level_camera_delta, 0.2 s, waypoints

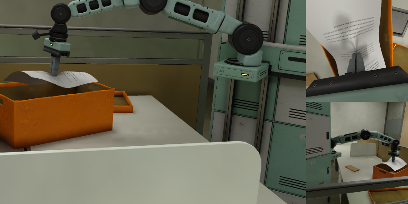R -349 370 1753, -10 99 -5, -67 -3 74, 2. Camera 596, 2 25 97, 100 -7 0

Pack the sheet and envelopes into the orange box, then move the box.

R498555498500500501503
